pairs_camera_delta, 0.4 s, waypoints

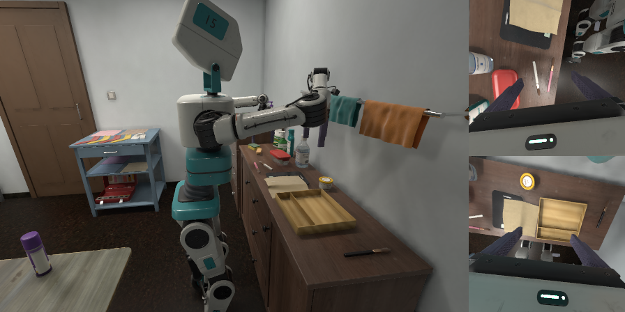R 341 -72 958, 2 94 35, 14 34 -93, 128. L 181 -96 1404, 0 99 11, -91 5 -41, 128. Base. Camera 588, -2 -94 -35

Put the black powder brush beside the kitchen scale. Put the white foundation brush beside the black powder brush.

R: position x=+0 y=+0 z=+0 | L: position x=+5 y=+25 z=+41 rotation rx=+14.0 ry=+1.1 rz=-0.5 | base forward=+0 left=+0 turn_left=+0.0
